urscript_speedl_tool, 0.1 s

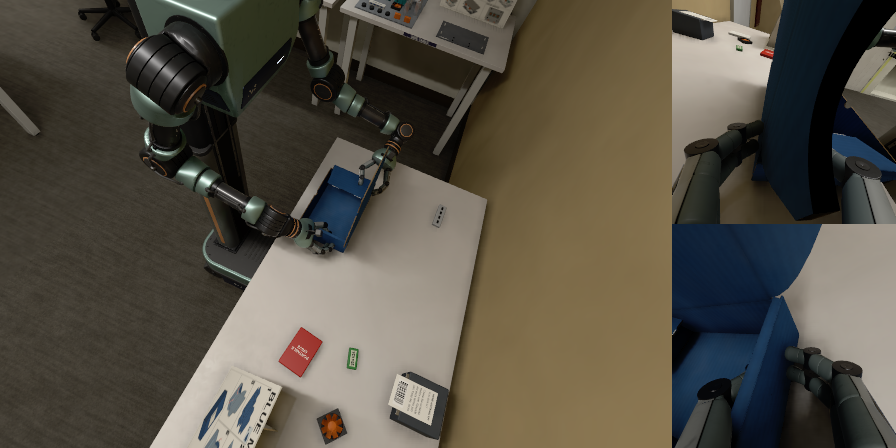R 106 920 455, 76 64 8, -14 29 -95, 6, tips 0 -14 144, 12 9 144, -12 9 143. L 235 879 666, -50 39 -77, -86 -23 45, 39, tips 0 24 145, 12 -29 147, -12 -35 146. Base. Camera 1753, 12 86 49, 99 -14 0

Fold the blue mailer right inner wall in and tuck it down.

speedl(in_tool([0.014, -0.008, 0.003, 0.00, 0.35, -0.16]), a=5) # right
rq_move(255) # right
set_thumb([0.000, -0.044, 0.014]) # right
set_index([0.000, 0.016, 0.006]) # right
set_middle([0.000, 0.016, 0.001]) # right
speedl(in_tool([0.000, 0.000, 0.000, 0.00, 0.00, 0.00]), a=5) # left
rq_move(181) # left
set_thumb([0.000, 0.000, 0.000]) # left
set_index([0.000, -0.010, 0.006]) # left
set_middle([0.000, 0.000, 0.000]) # left
set_base([0.000, 0.000, 0.00])
